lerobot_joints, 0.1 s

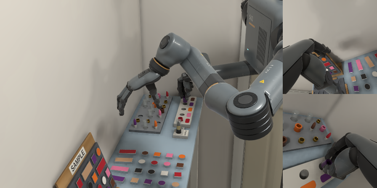R joints -41 19 -1 125 -17 -71 75, 286 -448 49, 0 0 -100, 40 -92 0, 13, tips 17 32 123, 25 61 125, 6 61 124, -13 42 57. L joints 49 54 -58 131 34 -90 79, 514 75 274, 0 0 -100, -100 0 0, 96, tips 17 13 122, 29 -106 123, 6 -107 125, -18 -107 121. Torso joints 823. Base. Camera 552 1168 821, -4 -91 -42, -100 6 -4
{"right_j1.pos": -40.9, "right_j2.pos": 19.2, "right_j3.pos": -1.1, "right_j4.pos": 124.7, "right_j5.pos": -17.4, "right_j6.pos": -70.9, "right_j7.pos": 74.8, "right_grip.pos": 13, "right_thumb_x.pos": 16.7, "right_thumb_y.pos": 31.5, "right_thumb_z.pos": 123.2, "right_index_x.pos": 24.7, "right_index_y.pos": 60.6, "right_index_z.pos": 124.9, "right_middle_x.pos": 5.6, "right_middle_y.pos": 60.7, "right_middle_z.pos": 124.2, "right_ring_x.pos": -13.5, "right_ring_y.pos": 42.1, "right_ring_z.pos": 56.7, "left_j1.pos": 48.8, "left_j2.pos": 54.1, "left_j3.pos": -57.8, "left_j4.pos": 131.4, "left_j5.pos": 33.8, "left_j6.pos": -89.9, "left_j7.pos": 79.0, "left_grip.pos": 100, "left_thumb_x.pos": 16.9, "left_thumb_y.pos": 12.6, "left_thumb_z.pos": 122.0, "left_index_x.pos": 29.1, "left_index_y.pos": -106.0, "left_index_z.pos": 123.5, "left_middle_x.pos": 5.6, "left_middle_y.pos": -106.9, "left_middle_z.pos": 124.6, "left_ring_x.pos": -18.0, "left_ring_y.pos": -107.0, "left_ring_z.pos": 121.0, "t1.pos": 822.6, "forward.pos": 0.0, "left.pos": 0.0, "turn_left.pos": 0.0}

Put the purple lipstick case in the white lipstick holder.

{"right_j1.pos": -40.6, "right_j2.pos": 18.9, "right_j3.pos": -1.5, "right_j4.pos": 123.2, "right_j5.pos": -18.1, "right_j6.pos": -69.8, "right_j7.pos": 75.3, "right_grip.pos": 0, "right_thumb_x.pos": 17.9, "right_thumb_y.pos": 43.0, "right_thumb_z.pos": 119.7, "right_index_x.pos": 24.2, "right_index_y.pos": 54.5, "right_index_z.pos": 122.6, "right_middle_x.pos": 5.6, "right_middle_y.pos": 56.1, "right_middle_z.pos": 122.2, "right_ring_x.pos": -13.2, "right_ring_y.pos": 41.3, "right_ring_z.pos": 57.1, "left_j1.pos": 48.8, "left_j2.pos": 54.1, "left_j3.pos": -57.8, "left_j4.pos": 131.3, "left_j5.pos": 33.8, "left_j6.pos": -89.8, "left_j7.pos": 79.0, "left_grip.pos": 100, "left_thumb_x.pos": 16.8, "left_thumb_y.pos": 12.6, "left_thumb_z.pos": 122.0, "left_index_x.pos": 29.1, "left_index_y.pos": -106.0, "left_index_z.pos": 123.5, "left_middle_x.pos": 5.6, "left_middle_y.pos": -106.9, "left_middle_z.pos": 124.6, "left_ring_x.pos": -18.0, "left_ring_y.pos": -107.0, "left_ring_z.pos": 121.0, "t1.pos": 822.6, "forward.pos": 0.0, "left.pos": 0.0, "turn_left.pos": 0.0}
